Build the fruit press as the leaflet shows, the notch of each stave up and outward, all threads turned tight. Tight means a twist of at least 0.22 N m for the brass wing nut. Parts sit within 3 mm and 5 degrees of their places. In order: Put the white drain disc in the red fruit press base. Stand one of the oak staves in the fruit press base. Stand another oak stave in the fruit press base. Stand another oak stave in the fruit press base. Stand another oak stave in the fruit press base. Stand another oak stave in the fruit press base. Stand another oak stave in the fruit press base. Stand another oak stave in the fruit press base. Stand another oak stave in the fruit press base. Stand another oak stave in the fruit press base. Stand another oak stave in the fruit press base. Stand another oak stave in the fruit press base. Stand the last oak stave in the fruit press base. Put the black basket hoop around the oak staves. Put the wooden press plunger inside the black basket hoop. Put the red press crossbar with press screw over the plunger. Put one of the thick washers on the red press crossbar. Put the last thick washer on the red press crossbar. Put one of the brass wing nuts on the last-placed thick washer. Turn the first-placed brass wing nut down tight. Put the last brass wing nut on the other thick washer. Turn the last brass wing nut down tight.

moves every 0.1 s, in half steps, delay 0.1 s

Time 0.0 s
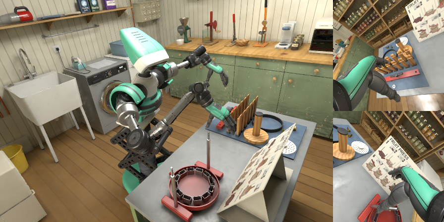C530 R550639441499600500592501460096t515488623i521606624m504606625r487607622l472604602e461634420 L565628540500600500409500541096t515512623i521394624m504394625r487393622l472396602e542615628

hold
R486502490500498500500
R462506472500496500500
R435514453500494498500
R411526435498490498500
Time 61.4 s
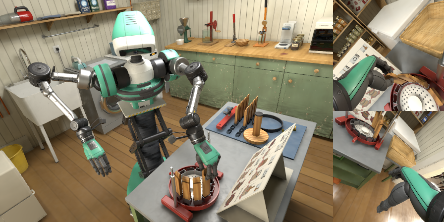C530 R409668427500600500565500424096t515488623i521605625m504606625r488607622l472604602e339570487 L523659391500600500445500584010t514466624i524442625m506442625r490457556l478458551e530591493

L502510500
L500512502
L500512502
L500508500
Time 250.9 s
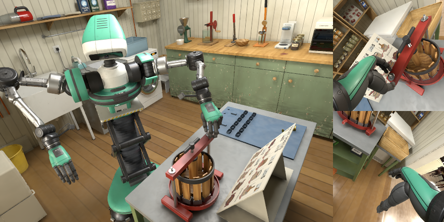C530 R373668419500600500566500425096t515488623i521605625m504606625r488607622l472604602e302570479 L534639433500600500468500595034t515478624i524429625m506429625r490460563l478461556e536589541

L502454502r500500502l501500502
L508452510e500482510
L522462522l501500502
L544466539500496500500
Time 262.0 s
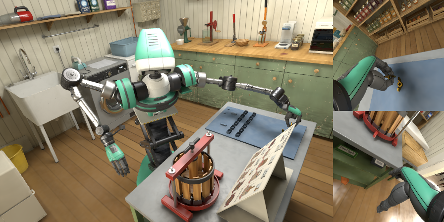C530 R423694448500600500562500421096t515488623i521605625m504606625r488607622l472604602e363587509 L661682490500600500402501519008t515467624i524446626m506442626r490460558l479460553e596642570

L393450443e500496486
L393450441502502500500r500499499l500499499e500500472
L393452441502508500500
L393452441500524500500
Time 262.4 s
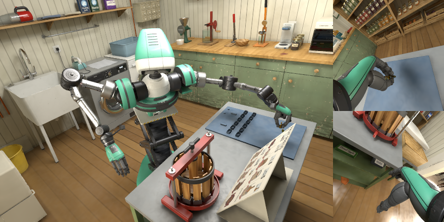C530 R422694448500600500562500421096t515488623i521605625m504606625r488607622l472604602e363587509 L638672479501600500402501521008t515467624i524446626m506442626r490459557l478459552e596642566

L393452441500542502500r499499499l500500499
L393452443500556502500
L395452443500564502500
L393452443500564502500e498494472
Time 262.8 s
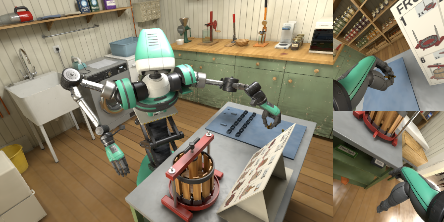C530 R422694448500600500562500421096t515488623i521605625m504606625r488607622l472604602e363587509 L619663468501600500414501550008t515467624i524446626m506442626r490458556l478459551e595642562

L393452443500560502500
L391452445500548502500
L391452447500532502500
L391450449500516500500
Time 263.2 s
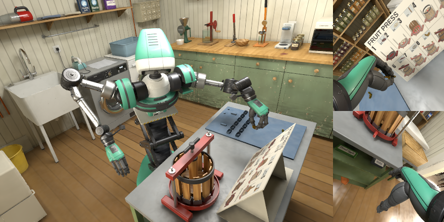C530 R423694448500600500562500421096t515488623i521605625m504606625r488607622l472604602e363587509 L593651455501600500441500581008t515467624i524446626m506442626r490458556l478459551e593641550

L391448451
L391448453e465476414
L391448455500500502500e459470416
L391446457e453466417
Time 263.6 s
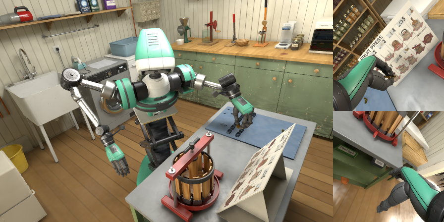C530 R423694448500600500562500421096t515488623i521605625m504606625r488607622l472604602e362587509 L569640445501600500443500582008t515467624i524446626m506442626r490458556l478459551e586637531

L389446457e451454423
L389446457e453426437
L393446459e453410451
L402450465e449414459
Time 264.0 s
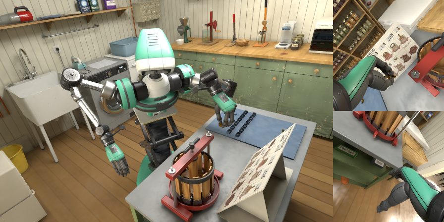C530 R423694448500600500562500421096t515488623i521605625m504606625r488607622l472604602e363587509 L549630437500600500443500582008t515467624i524446626m506442626r490458556l478459551e578628519

L414460469e448436463
L448486481e468470478
L484512492
L502516500
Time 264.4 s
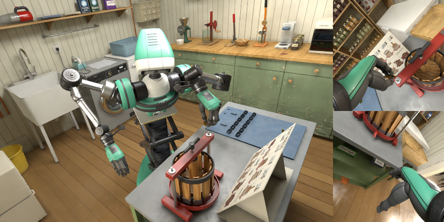C530 R422694448500600500562500421096t515488623i521605625m504606625r488607622l472604602e362587509 L533626432500600501443500582008t515467624i524446626m506442626r490458556l478459551e568614512

L504512502
hold
hold
hold
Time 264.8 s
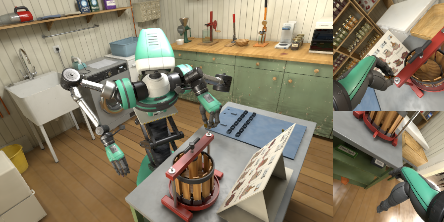C530 R422694448500600500562500421096t515488623i521605625m504606625r488607622l472604602e362588509 L534627432500600500443500582008t515467624i524446626m506442626r490458556l478459551e569616512

hold
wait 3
L500508504502500500500
L500516506504500502500
L500520504
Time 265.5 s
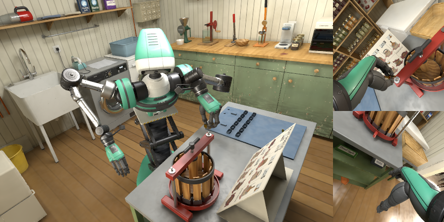C530 R422694448500600500562500421096t515488623i521605625m504606625r488607622l472604602e362588509 L534628432500600501443499582008t515467624i524446626m506442626r490458556l478459551e569616512

L500518502
L500516502
L500512500
L500508500
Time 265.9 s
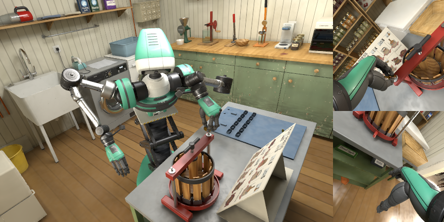C530 R422694448500600500562500421096t515488623i521605625m504606625r488607622l472604602e362588509 L534633433499600502443498582008t515467624i524446626m506442626r490458556l478459551e570619513

L502506500
L502506500
L502506500
L502506500
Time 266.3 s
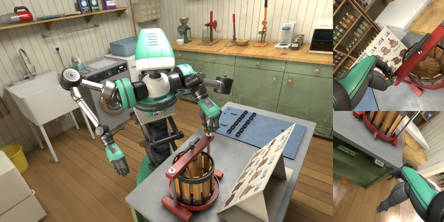C530 R422694448500600500562500421096t515488623i521605625m504606625r488607622l472604602e362588509 L534634432499600502443498582008t515467624i524446626m506442626r490458556l478459551e570619513

L502506500
hold
hold
hold
hold
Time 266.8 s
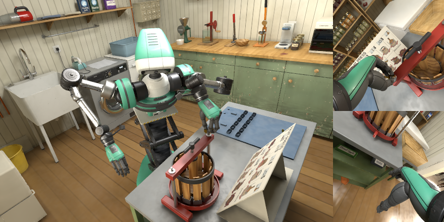C530 R422694448500600500562500421096t515488623i521605625m504606625r488607622l472604602e362588509 L534635432499600502443498582008t515467624i524446626m506442626r490458556l478459551e570620513

hold
L500500498500530500500
L500502494500560500500
L502502496500572500500e530514526
L504500498498572500500
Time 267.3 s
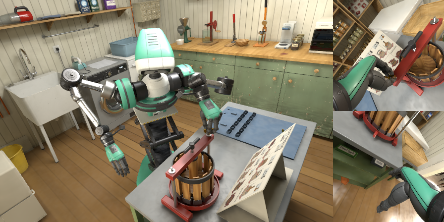C530 R422694448500600500562500421096t515488623i521605625m504606625r488607622l472604602e362588509 L534635432500600503468498595008t516468625i524446626m506443625r490458556l478459551e574622516

L504500498498572502500
L502500496500574502500t499483494m500505497r500499500
L502500496500574500500
L504500496498568500500
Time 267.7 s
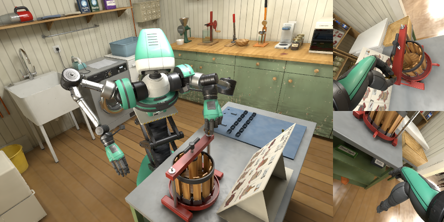C530 R422694448500600500562500421096t515488623i521605625m504606625r488607622l472604602e363587509 L534635432501600503520497598008t516468625i524446626m506444625r490457556l478459551e577626519

L502502496498542502500
L504506496498516502500
L504508496500504500500
L504512496500502500500t497483494
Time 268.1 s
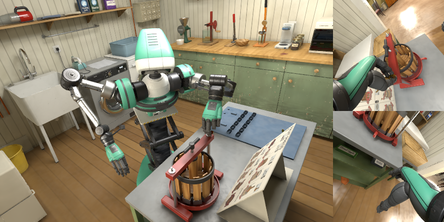C530 R422694448500600500562500421096t515488623i521605625m504606625r488607622l472604602e363587509 L534635432501600501545498589008t517468624i524446626m506444624r490457556l478459551e577627519

L504514496500508500500
L504512494500516500500m501503499
L504510494500526500500
L504510494500530500500e494498494
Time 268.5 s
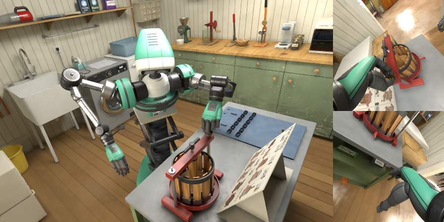C530 R422694448500600500562500421096t515488623i521605625m504606625r488607622l472604602e363587509 L534636432501600501552499585008t517468624i524446626m506444624r490457556l478459551e576628518

L504510494500522500500
L504508494t496482494m500502500
L504504494502502500500
L504500494
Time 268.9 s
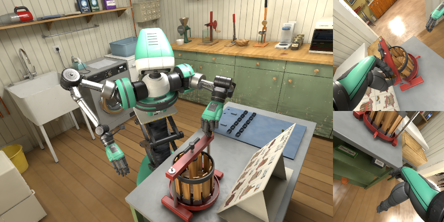C530 R422694448500600500562500421096t515488623i521605625m504606625r488607622l472604602e362588508 L534636432501600500562499578008t517468624i524446626m507444624r490457556l478459551e576628518

L504498494
L504494494
hold
hold
